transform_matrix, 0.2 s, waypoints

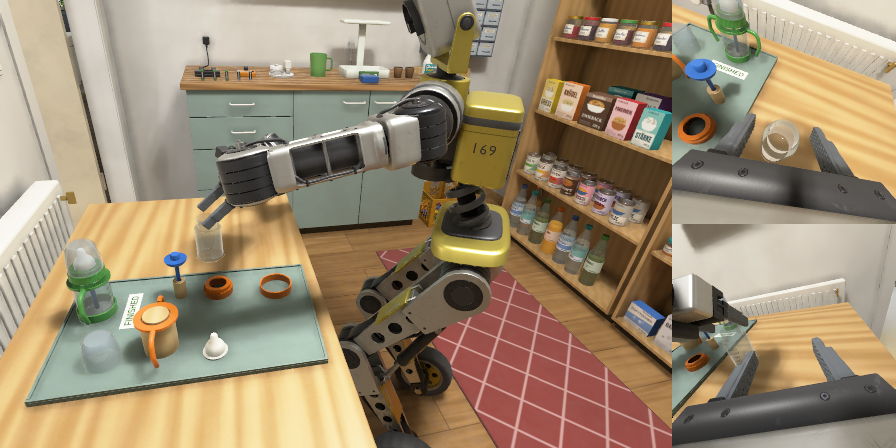R 501 69 821, 66 73 -18, 74 -67 0, 75. L 491 245 833, 56 50 -66, 67 -74 1, 76. Base. Camera -34 924 1279, 26 -83 -49, -94 -33 6
right matrix: 0.121 0.744 0.657 0.501 0.132 -0.668 0.732 0.069 0.984 -0.001 -0.179 0.821; gripper: 0.075
left matrix: 0.486 0.669 0.563 0.491 0.448 -0.743 0.497 0.245 0.750 0.011 -0.661 0.833; gripper: 0.076
base: 0.000 0.000 0.000

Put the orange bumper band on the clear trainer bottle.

left matrix: 0.512 0.712 0.480 0.471 0.549 -0.701 0.455 0.251 0.661 0.030 -0.750 0.853; gripper: 0.083
